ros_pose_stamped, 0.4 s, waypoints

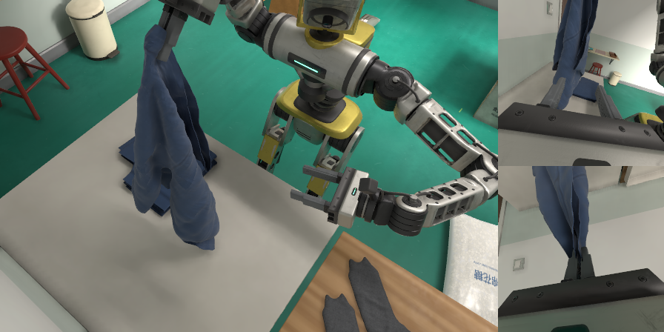R 515 -79 647, 70 1 -71, -1 100 0, 3. L 435 192 400, 18 -97 -17, -98 -18 0, 58. Base. Camera 835 340 1052, -46 -33 -82, -60 80 2
right_pose: {position: {x: 0.5147, y: -0.0792, z: 0.6474}, orientation: {x: -0.005, y: 0.925, z: 0.004, w: 0.380}}
right_gripper: {position: 0.0032}
left_pose: {position: {x: 0.4346, y: 0.1920, z: 0.3998}, orientation: {x: 0.586, y: -0.489, z: 0.497, w: 0.413}}
left_gripper: {position: 0.0576}
base: {forward: 0.0000, left: 0.0000, turn_left: 0.000}

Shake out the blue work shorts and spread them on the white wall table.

right_pose: {position: {x: 0.5143, y: -0.0795, z: 0.6482}, orientation: {x: -0.006, y: 0.924, z: 0.004, w: 0.382}}
right_gripper: {position: 0.0000}
left_pose: {position: {x: 0.4536, y: 0.1166, z: 0.3742}, orientation: {x: 0.584, y: -0.505, z: 0.482, w: 0.414}}
left_gripper: {position: 0.0516}
